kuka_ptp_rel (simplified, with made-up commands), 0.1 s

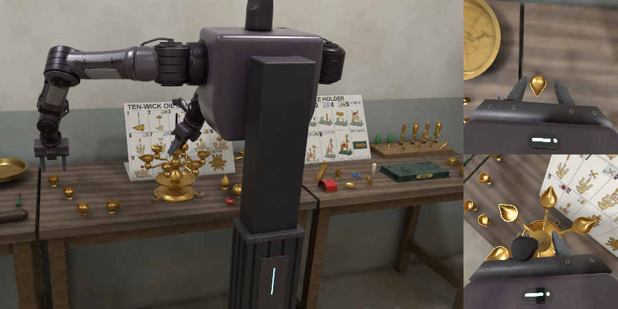R joints 94 4 -115 105 -47 -27 -40, 410 131 953, 36 35 -86, 70 -71 0, 45. L joints 82 61 -122 61 -30 12 -82, 570 532 852, 38 -2 -93, -6 -100 0, 57. Torso joints 812. Base. Camera -1132 511 1536, 87 -34 -35, -34 -94 6

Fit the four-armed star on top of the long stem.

R: PTP_REL {A1 0.42, A2 0.31, A3 0.40, A4 0.70, A5 -0.56, A6 0.09, A7 0.48}
